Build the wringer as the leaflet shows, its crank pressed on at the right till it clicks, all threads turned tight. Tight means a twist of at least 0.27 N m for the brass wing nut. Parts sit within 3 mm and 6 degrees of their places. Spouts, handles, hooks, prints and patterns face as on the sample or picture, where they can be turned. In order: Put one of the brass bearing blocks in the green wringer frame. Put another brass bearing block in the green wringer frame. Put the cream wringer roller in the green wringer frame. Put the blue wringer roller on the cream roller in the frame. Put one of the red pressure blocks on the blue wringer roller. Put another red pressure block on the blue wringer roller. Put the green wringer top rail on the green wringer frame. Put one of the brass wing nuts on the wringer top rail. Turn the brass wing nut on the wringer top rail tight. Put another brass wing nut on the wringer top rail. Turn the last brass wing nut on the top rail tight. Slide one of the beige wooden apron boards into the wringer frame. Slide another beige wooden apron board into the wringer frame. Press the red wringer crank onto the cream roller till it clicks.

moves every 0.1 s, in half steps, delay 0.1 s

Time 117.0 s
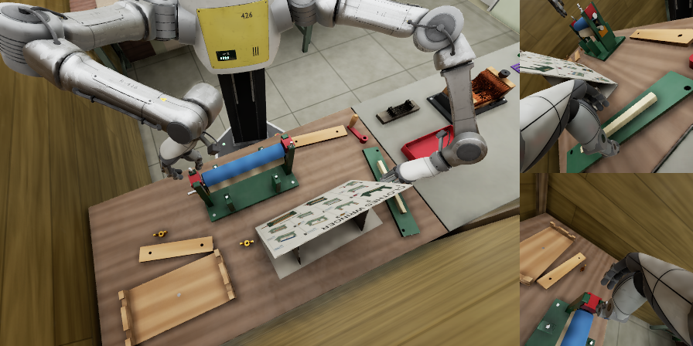C564 R444653325504600502405504470038t514524634i526578636m507579636r489543571e390573356 L613705335502600494599499511070t512492634i525406635m507406635r489405632e618615409

L488498508477532495500t501495500i500505500m500505500r500505500
R496502501 L486498509477530495500t501495500i500505500m500505500r500505500
L482496510477530493500t501495500i500505500m500505500r500505500
L481494513475530494500t501496500i500505500m500505500r500505500
L477492512475530495500t501496500i500505500m500505500r500505500
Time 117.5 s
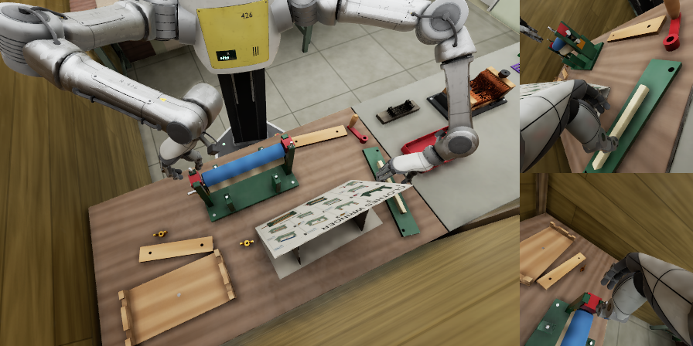C564 R444653325504600502405504470038t514524634i526578636m507579636r489543571e390574356 L610704336503596473599493485055t513485634i525414635m507413636r489412632e621612415

L477494514477530495500t501496500i500505500m500505500r500505500e506486519
L473494513477530495500i500505500m500505500r500505500
L471492514477532495500t501496501i500505500m500505500r500505500
L469492514475530495500i500505500m500506500r500505500
L470492516475530494500t501496500i500505500m500506500r500505500
